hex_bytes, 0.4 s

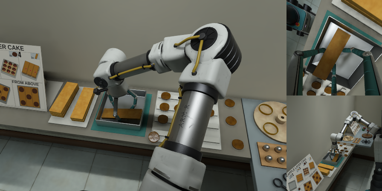R -109 778 555, 1 100 -1, 19 0 98, 66, tips 0 -41 199, 33 20 199, -34 19 199. Base. Camera 1610, -1 77 64, 100 2 0

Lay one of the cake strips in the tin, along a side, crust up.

8057FD8548008008009A08007C67FF82D82E8047DC83180D800800800
